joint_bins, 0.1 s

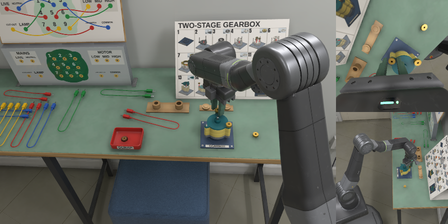R joints -9 38 76 0 66 -97, 599 21 90, 0 0 -100, -96 -27 0, 26. Torso joints 405. Base. Camera -88 352 861, 68 -15 -71, -29 -95 -8

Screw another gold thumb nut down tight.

128 128 128 128 128 83 61 128 128 128 128
